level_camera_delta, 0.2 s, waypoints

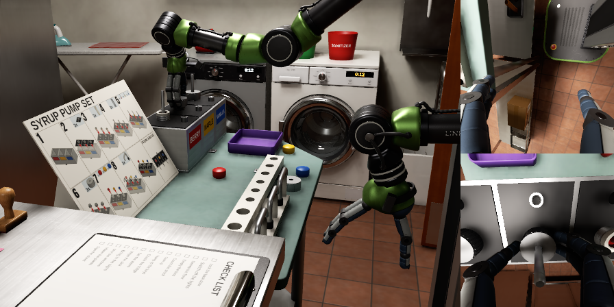R -164 377 1518, 0 100 -1, -22 -1 -98, 51, tips 0 -34 145, 12 34 146, -12 34 146. L 254 493 820, -24 97 6, 93 25 -26, 126, tips 0 75 145, 12 -74 147, -12 -74 147. Base. Camera 1340, 0 34 94, 100 1 0

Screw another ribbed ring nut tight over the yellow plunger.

R500498501501427500496t500503501i500496501m500496501 L500500500i500500500m500500500 B500500500
